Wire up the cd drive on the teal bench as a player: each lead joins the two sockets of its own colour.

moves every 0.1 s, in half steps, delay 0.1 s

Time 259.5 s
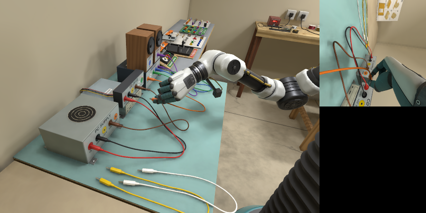C536 R504593378419556519472493404001t513534625i516556625m507545564r490543557l478542552e623590393

R493534445
R477534473500502500500
R446528497
R419522509500502500500
R408512516t501510497
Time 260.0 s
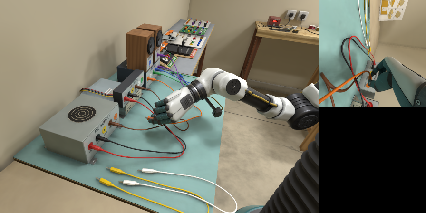C536 R499601366420556522469493405001t513534625i516556625m507545564r490543557l478542552e620593375

R412508517t502511497i502490497m500500499
R434502514t502513496i502489496
R457498509t502514495i502487495r499500499
R477498505t502515495i502486494
Rt502510497i502490497m500500499l500500499
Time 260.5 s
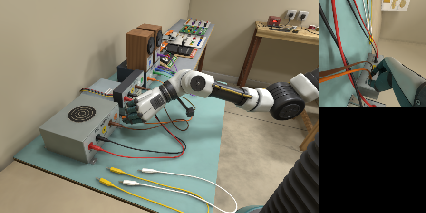C536 R479604369420556522468493405000t513535624i516556625m507545563r490543557l478542551e602583375

Rt502508498i501493498
Rm500500501l501500500
Rr500500501l501500501
hold
R501496498t502510497i502491496
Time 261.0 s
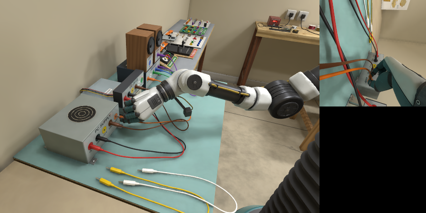C536 R478604369420556522468493405001t513535624i516556626m507545564r489543556l478542551e601582375

R499496497501508503500t502512497i502489496m500500499
R495496496503514505500t502512496i502489496r500500499
R493498496l500500499
R492496499r500501499
R493496502
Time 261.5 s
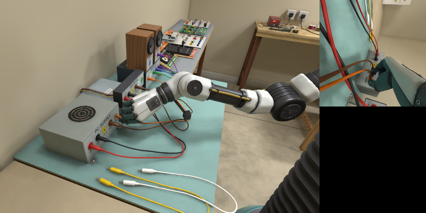C536 R477605369421554528463493407000t513535624i517556625m507545563r490543557l478542551e601582372

R495496503
Rt502513496i502487495
R497496501t502515495i502485494
Rt502518494i502483493
Rt503520493i503481492
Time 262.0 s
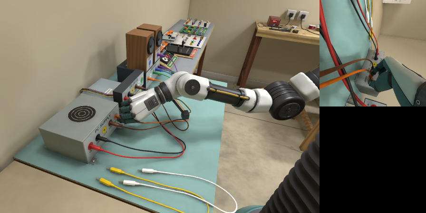C536 R475604370421554528463493407000t514535624i517556625m507545563r490543556l478542551e600581372

Rt504524491i505477490
R500494500t504525490i505475489
R500494500i504476488
R496494501
R493494502
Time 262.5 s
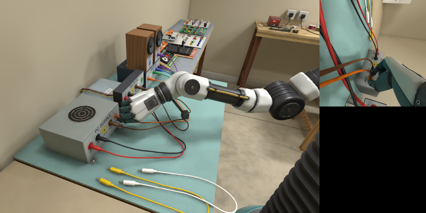C536 R475604370421554528463493407000t513536624i516555625m507545563r490543556l478542551e600581372

R493494502
R494494500
hold
R497492503
R496494505
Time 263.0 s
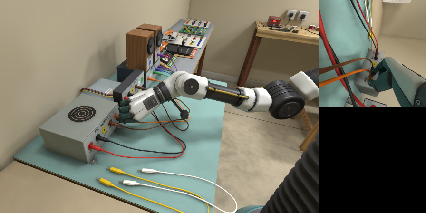C536 R475604370421554528463493408000t514535624i516554625m507545563r490543556l478542551e599581372

R496496505
R497498503
R495498503
hold
R495494503
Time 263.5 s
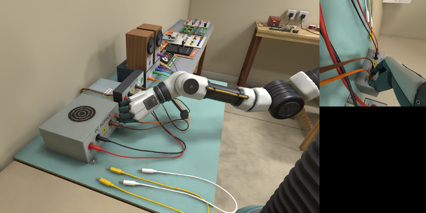C536 R475605370421555528463493407000t513535624i517555625m507545563r490543556l478542551e599581372

hold
hold
R497494501t502514496i502488496
R500496500t499500500i500499500
Rt500498500i500502500
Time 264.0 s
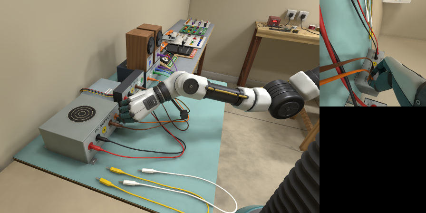C536 R475604370421554528463493407000t513535624i517555625m507545563r490543556l478542551e599581372

R502496501t500496500i499504500
R506498500500496500500t501495499i499506499m500500502r500499502l500499501
R513498498501492498500t502497500i499507500m500499505r500498505l501497503
R514498496499492497500t501499500i499504500m500499504r500499504l501498505
R512498496499494497500m500499506r500497504l501499503
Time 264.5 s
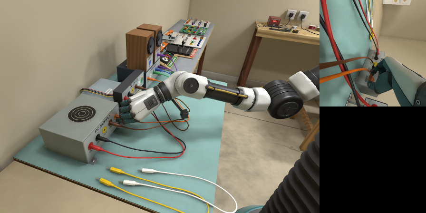C536 R475605370420555526465493407009t514529624i516562625m507544565r490542558l478540552e600581373

R509498497m500500505r500498504l500500502
R505496497500498500500m499500505l500500502
Rt501501500r500500502
Rm500500502r500500502l501500502
hold
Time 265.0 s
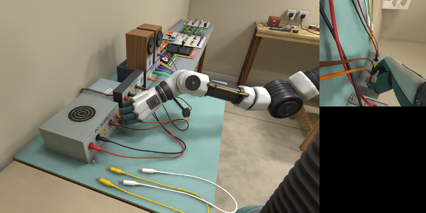C536 R477605370420556523468493406008t515530624i515563625m506543573r490540564l478539557e600582375

Rr500501502l501500502
hold
Rl500500501
Rt500505500i501496500
R504496499
Rt500505500i501496500
Rt499500500i500496500
Rt500499500i500496500
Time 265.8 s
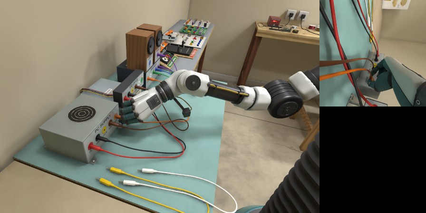C536 R477605370420556523468493406002t515534625i516560625m507543574r490540567l479539559e601582375

Rt500506498i500495498r500500499
Rt502518494i503485494m500500498r500500497l500500498
R497494501t503529488i505475488m500500497l501500497
R494494500t504530486i505473486m500500497r500500497
R491492501m500500497r500500497l501501497
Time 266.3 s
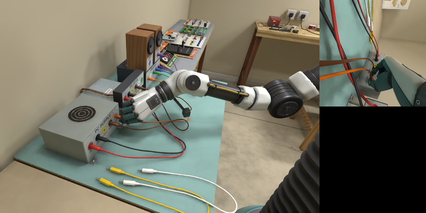C536 R477605370420556523468493406000t515537624i517557625m507543572r490540564l479539557e600581375

R487492502t503528487i505472486m500500497r500500497
R487492500m500500497r500500497l500500498
Rm500500497r500500497l500500498
R494492500
R495490503m500500497r500501497l500501498
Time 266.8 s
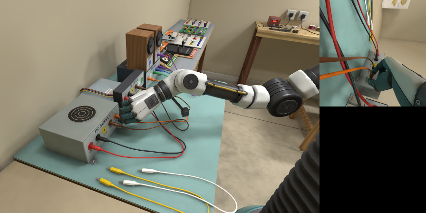C536 R476605370421556523468493406000t516537624i517557625m507544568r490540560l479540554e599580374

R494490504
R494494506m500500497
R494496504m500501498r500501499l500501499
R493498502
R492496499
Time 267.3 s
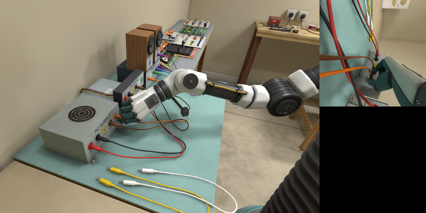C536 R476605370420556522468493405000t516538624i517557625m507544563r490541557l478541552e599580375

R493492502r499501499
R493492502
hold
hold
R497494501t501515495i502485494
R503494499t501500500i500499500
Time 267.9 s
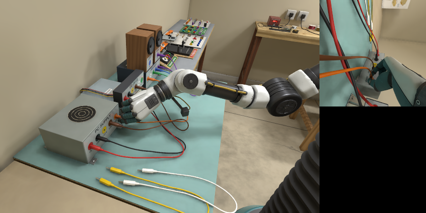C536 R476605370420556522468493405000t516537624i517557625m507545563r490542556l478542551e599580375

R509484497t500498500i500502500
R518470491t500496500i500504500
R528460473
R535466457t500497500m500500502r500499502l500499501
R529478451t499498500i499501500r500499504l500499504
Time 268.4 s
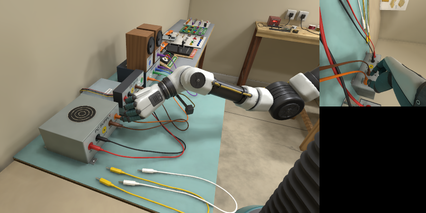C536 R480600367420556523468493405005t516533624i517561625m507545563r490542556l478541551e602583374

R521490456t499498500i499501500m500499507l500499503
R511496472i499501500m500499504r500499506l501499505
hold
Rm500499504r500499505l500500503
Rr500500502l500500502
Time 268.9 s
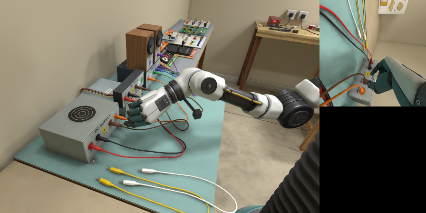C536 R483598360420556523468493406008t515531624i516563625m507543569r490540564l478540557e605586368

Rr500500502
Rm499501502
Rl501500501 B500504505
B498516518
Rm500500501 B496528533
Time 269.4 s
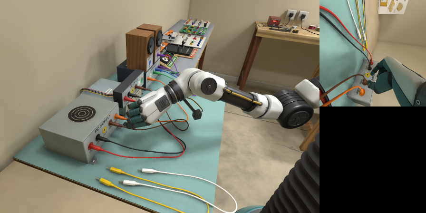C536 R483598358420556522469493405008t515531624i516563625m506543573r490540566l479539559e605585367

B496534540
B497527532
B499514516
hold
hold
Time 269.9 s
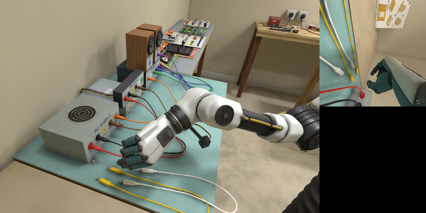C536 R484598325418555515478494403007t515531624i516563625m506543574r490540566l479540559e604585348

hold
hold
hold
hold
hold
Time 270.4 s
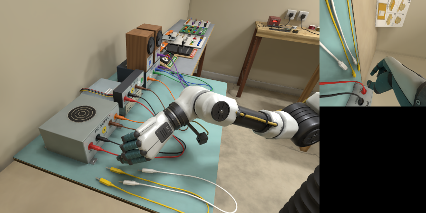C536 R484598328418556514478493403007t515531624i516563625m506543574r490540566l479540559e604585349

hold
hold
R503496497
R506496487500496500500
R511496478500490500500
